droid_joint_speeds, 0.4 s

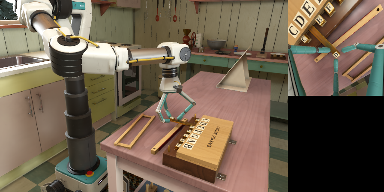R joints 65 27 -74 84 -120 87 41, 567 -45 29, 12 -1 -99, -97 -23 -11, 38, tips 0 -26 167, 22 13 167, -22 12 167. Torso joints 410. Base. Camera 804 -779 438, -42 84 -35, 89 45 1

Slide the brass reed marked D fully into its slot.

[0.07, 0.14, -0.23, 0.47, -0.18, -0.12, -0.74, 0.82, 0.000, 0.011, 0.001, -0.007, -0.005, 0.001, 0.011, -0.005, 0.001, 0.000, 0.000, 0.000, 0.000]
